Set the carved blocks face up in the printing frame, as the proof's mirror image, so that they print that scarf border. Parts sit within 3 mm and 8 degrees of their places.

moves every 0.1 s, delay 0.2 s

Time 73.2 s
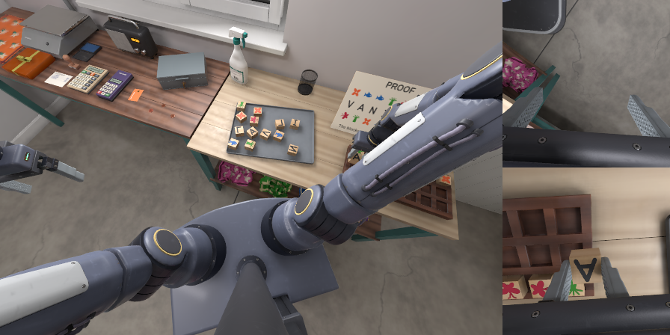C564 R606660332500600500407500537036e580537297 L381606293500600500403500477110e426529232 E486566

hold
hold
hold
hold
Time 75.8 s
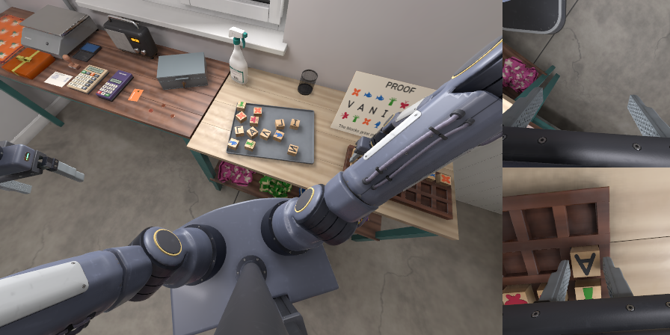C564 R608666331500600500408500539042e583541301 L381606293500600500403500477110e426529232 E486566

R467490522500494500500
R456496530500492500500
R450499534500491500500
R446501537500490500500e491505520
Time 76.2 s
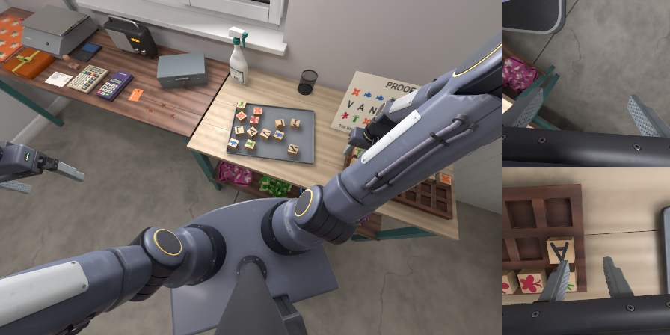C564 R597660340500600500405500532049e577537300 L381606293500600500403500477110e426529232 E486566

R445501537500489500500
R446501536500490500500
R447501536501490500500
R447501536500490501500
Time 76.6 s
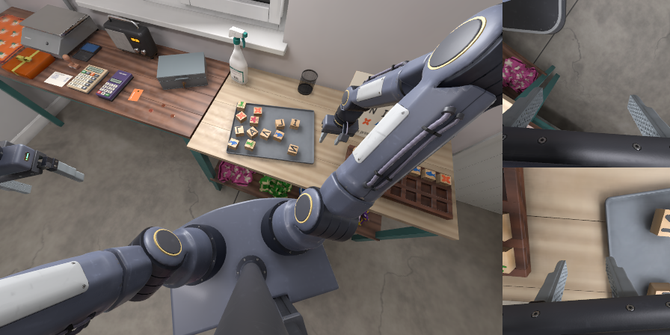C564 R575660356500600500402501518049e573539309 L381606293500600500403500477110e426529231 E486566

R447501536500490501500
R446501537500490500500
R447501536501490500500
R455504531501491500500
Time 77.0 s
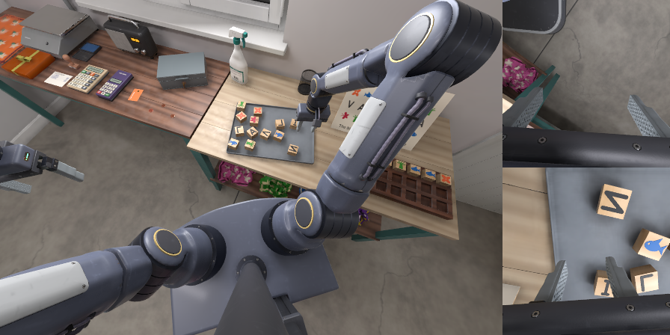C564 R553661372500600499400500504049e564544321 L381606293500600500403500477110e426529231 E486566

R463507525501492501500
R474510518500495501500
R482511512500497500500
R492508505
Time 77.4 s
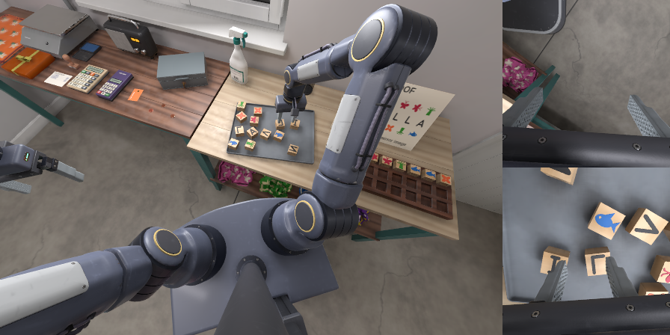C564 R538664383500600500400500493049e557550330 L381606293500600500403500477110e427529231 E486566

R498503501501499500500
hold
R501499499
hold
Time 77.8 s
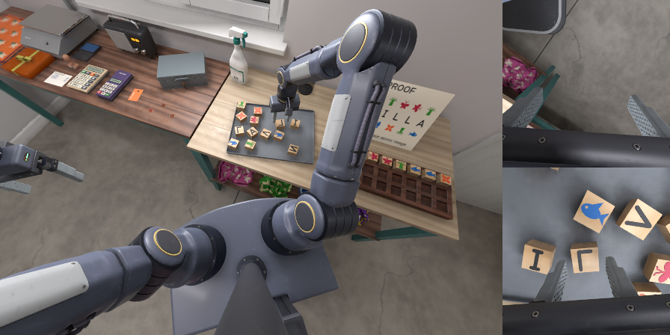C564 R535666384500600500400500492049e555552333 L381606293500600500403500477110e427529231 E486566

hold
R501499499
hold
hold
R501499499
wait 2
R500510500
R500520500
R501519499
